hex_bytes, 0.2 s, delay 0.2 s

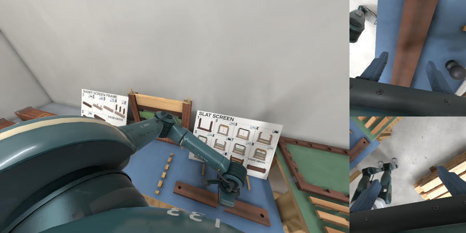R 543 104 -143, 0 100 0, 75 0 -67, 110. L 196 590 186, 0 100 0, 31 0 95, 74. Base. Head 42 38. Camera 649, 0 61 79, 100 0 0

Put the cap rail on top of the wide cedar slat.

8008008008008008000008027FF8D7800800800547800800800800800
